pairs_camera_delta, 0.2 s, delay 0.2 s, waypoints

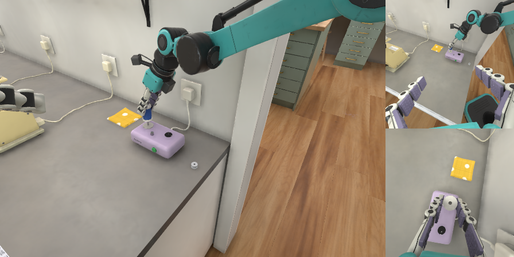R -152 -70 739, -41 57 71, 53 -49 69, 31. L -250 -22 291, 18 1 98, 98 -13 -18, 116. Camera 1246, 3 -81 -59

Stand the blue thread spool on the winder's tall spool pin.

R: position x=+0 y=+21 z=+15 rotation rx=+0.0 ry=+0.0 rz=+0.0 grip=-9 | L: position x=+1 y=+0 z=+0 rotation rx=+0.0 ry=+0.0 rz=+0.1
